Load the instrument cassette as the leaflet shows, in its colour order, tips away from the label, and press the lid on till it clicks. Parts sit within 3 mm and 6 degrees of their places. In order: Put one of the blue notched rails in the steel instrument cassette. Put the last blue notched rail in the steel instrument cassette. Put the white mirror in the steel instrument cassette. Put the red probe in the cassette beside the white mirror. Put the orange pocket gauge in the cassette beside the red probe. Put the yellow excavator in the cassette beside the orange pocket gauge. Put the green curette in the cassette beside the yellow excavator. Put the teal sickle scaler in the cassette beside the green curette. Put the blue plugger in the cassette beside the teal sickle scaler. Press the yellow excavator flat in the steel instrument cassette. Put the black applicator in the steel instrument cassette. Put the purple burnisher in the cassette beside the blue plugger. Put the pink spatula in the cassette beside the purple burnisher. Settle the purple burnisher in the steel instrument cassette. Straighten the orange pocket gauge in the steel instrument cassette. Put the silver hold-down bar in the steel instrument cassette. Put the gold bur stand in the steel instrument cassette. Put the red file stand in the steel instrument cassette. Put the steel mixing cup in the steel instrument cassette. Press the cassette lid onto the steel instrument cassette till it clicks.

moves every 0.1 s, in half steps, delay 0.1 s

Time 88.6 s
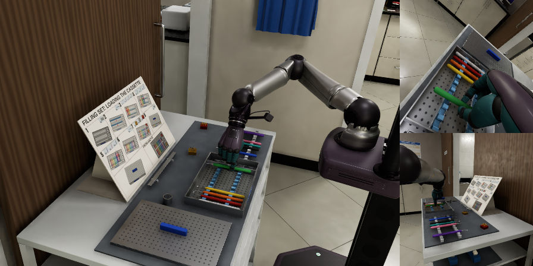C529 R540682518499600495468495405000t515537624i516558625m506545563r490542556l478542551e604621614

R472516411
R484520446e456510467
R494516475e477512484
hold
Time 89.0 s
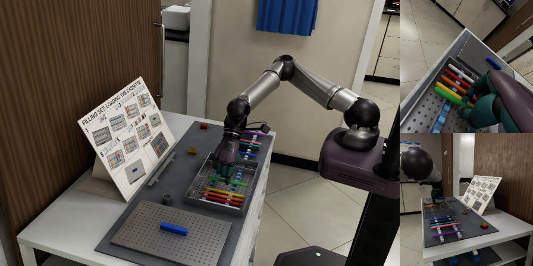C529 R537685506498600495468494406000t515537624i516558625m506545563r490542556l478542551e594620607

R502500500
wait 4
R503498504
hold
hold
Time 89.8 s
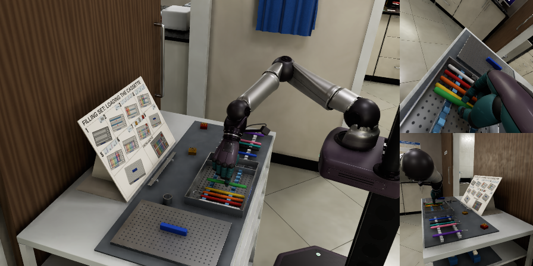C529 R537685506498600494467494406000t515537624i516558625m506545563r490542556l478542551e594621607

hold
hold
R502510502500502500500
R502522502t502510497i501491497r500501500
R504528501500504498500
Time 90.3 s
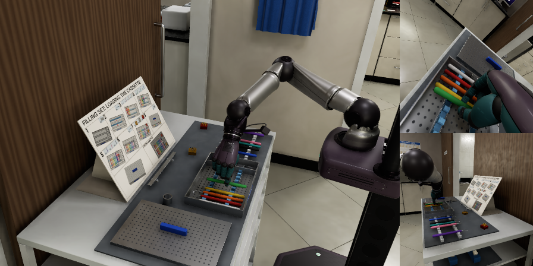C529 R536686506498600494467494406000t515537624i516558625m506545563r490542556l478542551e594621607

R504524499
R504514499
hold
R502500502
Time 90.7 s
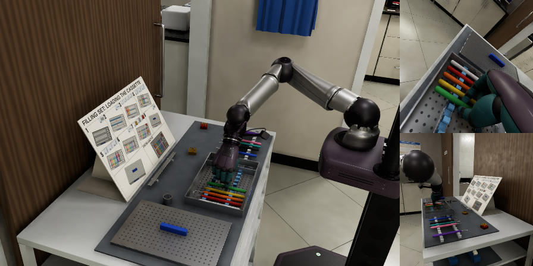C529 R537690506499600494466494406000t516537624i516558625m506545563r490543556l478542551e594622607

hold
hold
R502498502500498502500
R502498500501496504500
R502498500501494504500
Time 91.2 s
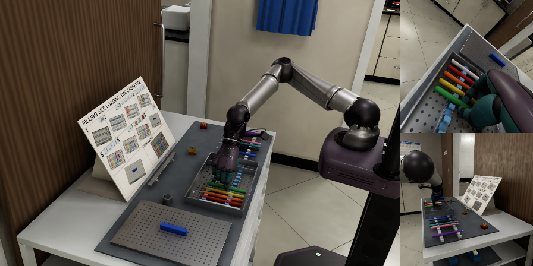C529 R537690506498600494466494406000t516537624i516558625m506545563r490543556l478542551e594622607

hold
R502500502500496502500
hold
hold
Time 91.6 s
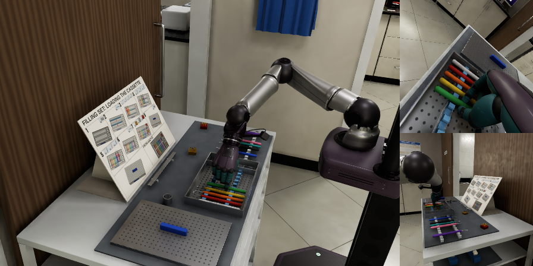C529 R537690506497600495469494405000t516537624i516558625m506545563r490543556l478542551e594623607

hold
Rt501507498i501493498
Rt500502499i500498499
R502496502t500499500i500501500
R502494502t500499500i500501500
R503478504
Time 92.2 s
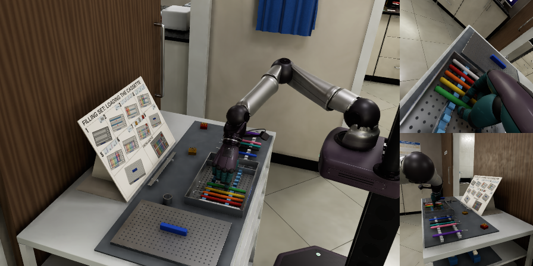C529 R537690506497600495469494405002t515536624i516560625m506545563r490543556l478542551e594623607

R506462509
R516454536500502500500e535488524
R528460568t500498500m500500502r500498504l500500502e561496544
R540476599502502498500m500499507r500499504l501498505e584508561
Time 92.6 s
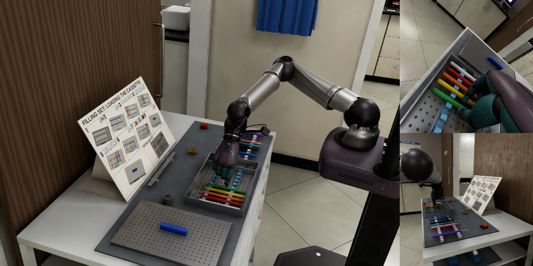C529 R538685509497600495469494405002t515536624i516560625m506545563r490543556l478542551e599620611

R546488614t500498500i500501500m500499505r500497505l500499503e596514562
R549496617504500497500m500499507r500499506l501498505e602518559
R549498619t500499500m500500505e607520554
R549498619504500497500m500500505e606522547
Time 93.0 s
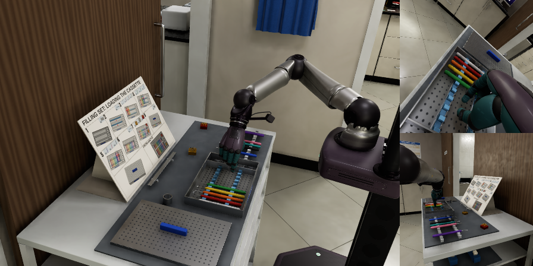C529 R545683529497600496468495405004t515534624i516561625m506544570r490540563l479540557e616623621

R550498621r500500502l500500502
R549500619504502497500
R549500619e606516524
R549498619504500497500m500500501e598518517
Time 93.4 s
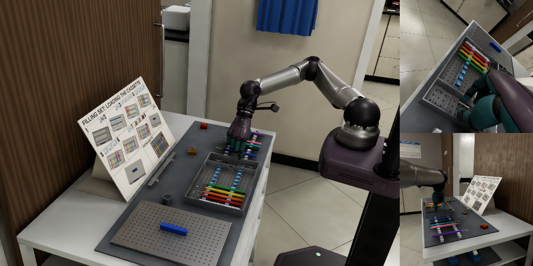C529 R553682549498600497467497406004t515533624i516561625m506544574r490540566l479539559e635626627

R547498620504500497500e593520512
R547498618e589514507
R544502610504502497500e578512503
R536510587
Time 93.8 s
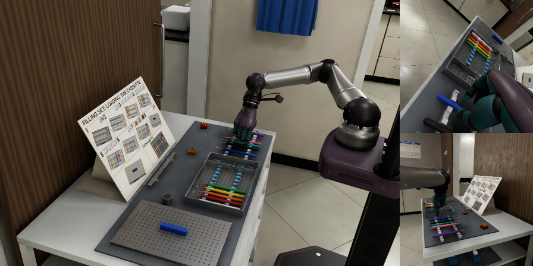C529 R561682570499600499467498406004t515533624i516561625m507544574r490540566l479539559e651629629

R525520561
R514520532
hold
hold
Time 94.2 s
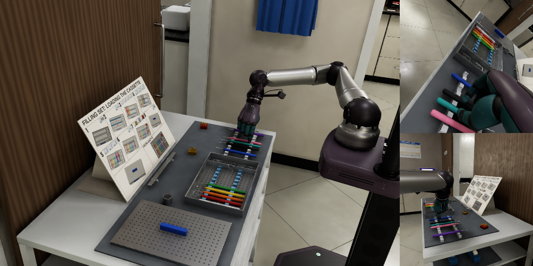C529 R565685580500600499467499406004t515533624i516561625m507544574r490540566l479539559e656631629

hold
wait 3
R501500496
hold
hold
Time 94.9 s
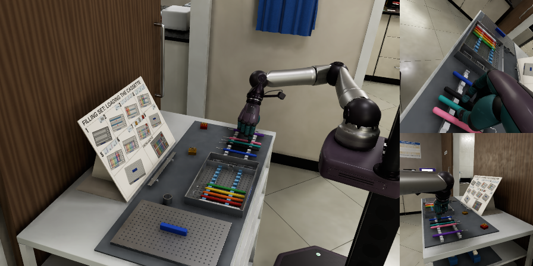C529 R565686580500600500466500406004t515533624i516561625m507544574r490540566l479539559e656631629

hold
R490504502
R481510505
R475518506
R479522506
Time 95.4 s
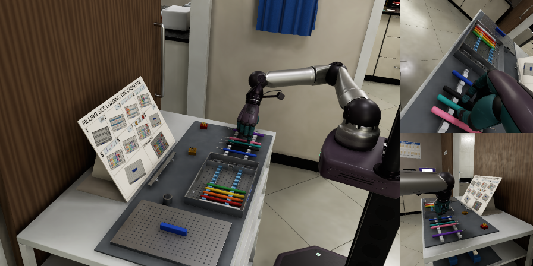C529 R563687581500600500466500406004t515533624i516561625m507544574r490540566l479539559e653632629

R487524504
R494524501
hold
R500508498
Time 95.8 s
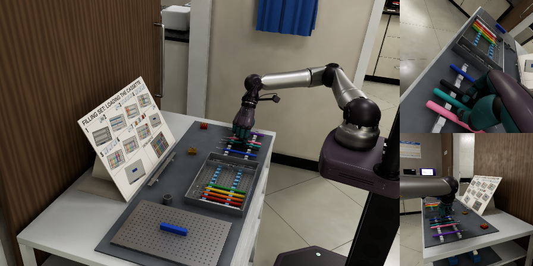C529 R560691582500600500467500406004t515533624i516560625m507544574r490540566l479539559e652633630

hold
Ri499501501
Rt500499501
Ri499502501
Rt500504500i501495500
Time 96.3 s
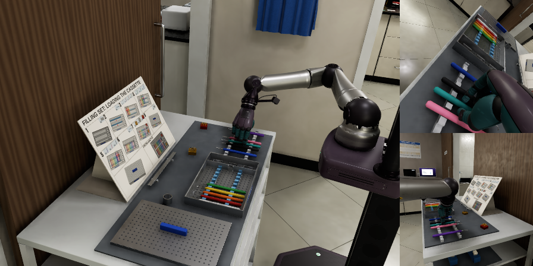C529 R560691582500600500467500406003t515534624i516559626m507544574r490540566l479539559e651634630

Rt500505500
Rt500506500i501494500
Rt500504499i500496499m500500499
Rt501508497i501492497m500500498r500500498l500500498
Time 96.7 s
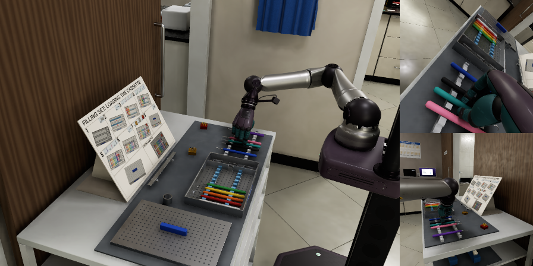C529 R560691582500600500466500406000t515535625i516557627m507544574r490540566l479539559e651634630

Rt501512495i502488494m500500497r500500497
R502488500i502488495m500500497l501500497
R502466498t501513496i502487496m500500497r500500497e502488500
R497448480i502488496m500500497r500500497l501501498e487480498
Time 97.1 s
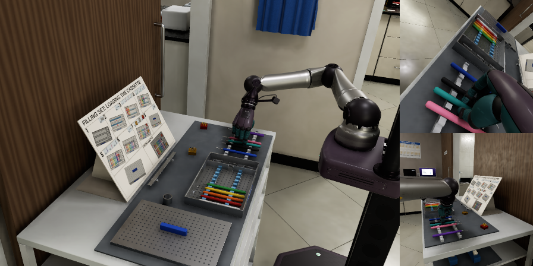C529 R560690582500600500466500406000t515536624i516557625m507544571r490540563l479539557e652633629

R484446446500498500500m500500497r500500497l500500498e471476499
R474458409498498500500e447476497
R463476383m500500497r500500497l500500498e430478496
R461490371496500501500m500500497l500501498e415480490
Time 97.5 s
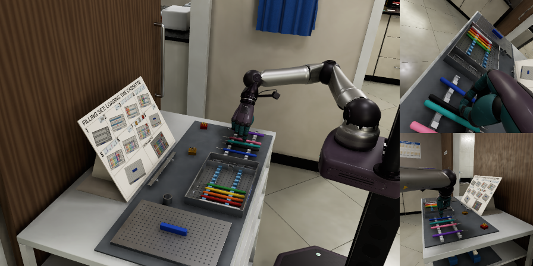C529 R556682569500600499467499406000t515541623i517551624m507544568r490540560l479540554e644629629

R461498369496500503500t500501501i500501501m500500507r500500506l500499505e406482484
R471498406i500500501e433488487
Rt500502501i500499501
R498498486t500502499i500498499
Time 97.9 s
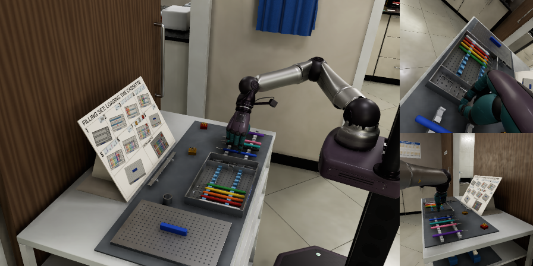C529 R551682552499600498467498406000t515540625i517553626m507544574r490540565l479539559e632626627

Rt501507498i501493498m500500499r500501499l500501499
R502498500500500500500t501506498i501495498m500500497r500500498l501500498
R506500511496500501500t500504499i500497499l501500498
R515500526490500504500t500498500i500502500m500499500r500499500l501500500
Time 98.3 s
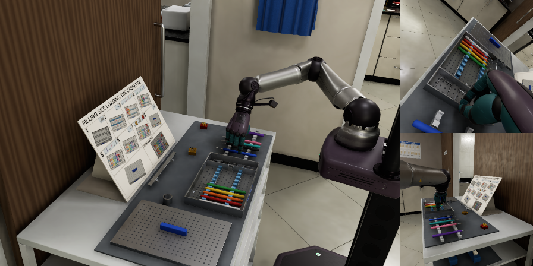C529 R551682552499600497467497406000t515541624i517553625m507544572r490540564l479539558e632626627

R525500550481500507500t500493500i499507500m500499502r500500502l500500502
R537498571473498509500t500492500i499507500
R543500586467498510500i499506500e603600508
R547500593464498512500
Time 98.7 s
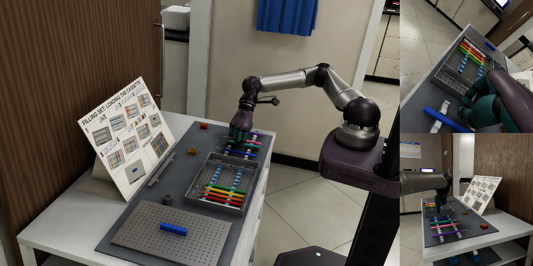C529 R556682562495599484468483407002t515534624i516559625m507543574r490540566l479539559e646637629

R547502593464498512500
R547502593464498512500
R538510577471498509500
R528520554479498506500
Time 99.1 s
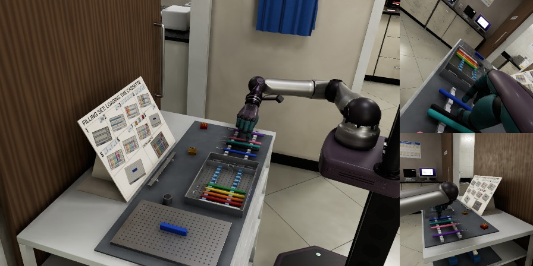C529 R563682577488592463471461413004t515533624i516560625m507543574r490540566l479539559e661653627

R515522528488498502500
R506514511
hold
R502500500
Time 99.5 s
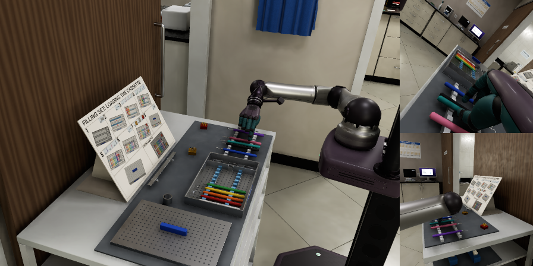C529 R565685581487590458472456415004t515533624i516560625m507543574r490540566l479539559e663656626

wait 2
R489506498
R479512498
R473520497e470516503
R475522494
